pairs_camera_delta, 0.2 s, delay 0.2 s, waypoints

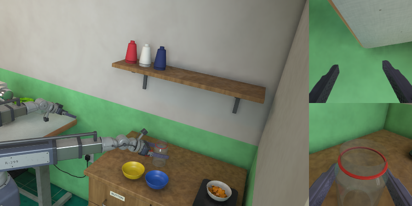R 46 257 1283, 85 29 45, 32 40 -86, 80. L -571 78 1654, 43 30 85, -80 -32 51, 80. Camera 1598, 11 -91 -39

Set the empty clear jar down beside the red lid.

R: position x=-15 y=+0 z=-5 rotation rx=+0.4 ry=+0.3 rz=-0.3 | L: position x=+0 y=+0 z=+0
